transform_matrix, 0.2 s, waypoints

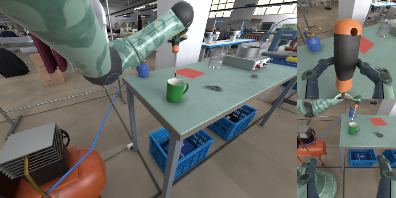R 349 -42 1183, 3 86 -51, 100 3 9, 83, tips 0 -50 96, 0 49 97. L 443 487 1105, 58 70 -42, 79 -61 9, 26, tips 0 17 95, 0 -20 96. Camera 75 78 1160, 42 73 -54, 87 -50 0
right matrix: -0.094 0.995 0.026 0.349 0.511 0.026 0.859 -0.042 0.855 0.094 -0.511 1.183; gripper: 0.083; thumb: 0.000 -0.050 0.096; index: 0.000 0.049 0.097
left matrix: 0.196 0.791 0.580 0.443 0.387 -0.606 0.695 0.487 0.901 0.089 -0.425 1.105; gripper: 0.026; thumb: 0.000 0.017 0.095; index: 0.000 -0.020 0.096

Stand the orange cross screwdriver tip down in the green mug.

right matrix: -0.095 0.995 0.026 0.349 0.510 0.026 0.860 -0.042 0.855 0.095 -0.510 1.184
left matrix: 0.194 0.773 0.603 0.466 0.299 -0.633 0.714 0.488 0.934 0.042 -0.354 1.105; gripper: 0.011; thumb: 0.000 -0.017 0.070; index: 0.000 0.025 0.053
